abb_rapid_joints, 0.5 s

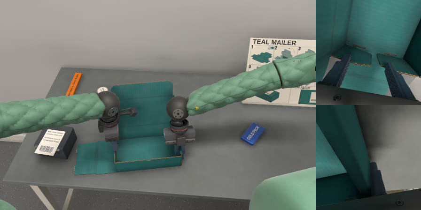R joints 88 26 -114 105 -77 69 -102, 613 5 32, -35 3 -94, -9 -100 1, 9. L joints 100 49 -122 113 85 -64 -31, 702 241 86, 3 -1 -100, -100 8 -3, 63. Torso joints 695. Base. Camera 69 196 933, 67 -13 -73, -21 -98 -1
T_ROB_R: MoveAbsJ [88.4,25.8,-114.0,104.9,-76.6,69.5,-101.7], vmax, fine, tool0;
T_ROB_R: g_MoveTo 8.7;
T_ROB_L: MoveAbsJ [100.2,48.5,-121.9,112.8,84.6,-63.7,-30.5], vmax, fine, tool0;
T_ROB_L: g_MoveTo 63.0;
Set_torso [694.5];
Set_base [0.0,0.0,0.0];

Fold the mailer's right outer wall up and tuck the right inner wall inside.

T_ROB_R: MoveAbsJ [86.1,25.0,-114.4,101.8,-73.6,69.9,-105.2], vmax, fine, tool0;
T_ROB_R: g_MoveTo 6.9;
T_ROB_L: MoveAbsJ [99.3,48.1,-122.2,111.6,85.3,-63.4,-31.3], vmax, fine, tool0;
T_ROB_L: g_MoveTo 64.0;
Set_torso [693.7];
